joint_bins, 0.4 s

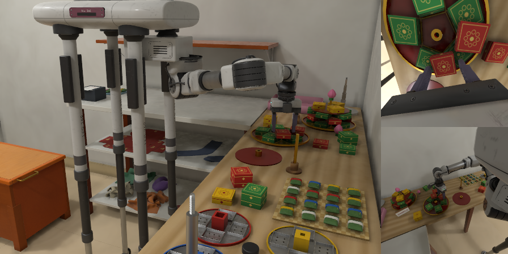R joints 44 103 -90 125 -79 83 -23, 614 128 65, 1 0 -100, 98 22 1, 67. Torso joints 563. Base. Camera 654 -1218 479, -29 91 -30, 95 31 1

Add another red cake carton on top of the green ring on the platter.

121 125 133 107 131 138 67 154 128 128 128 128
